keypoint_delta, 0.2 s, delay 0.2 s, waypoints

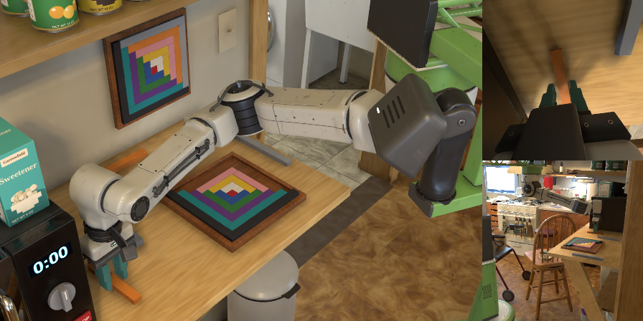R -251 902 825, 0 100 0, 64 0 77, 30. Base. Camera 1921, 0 60 80, 100 0 0

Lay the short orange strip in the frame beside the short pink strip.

R500501500518501523480501478 B500500500
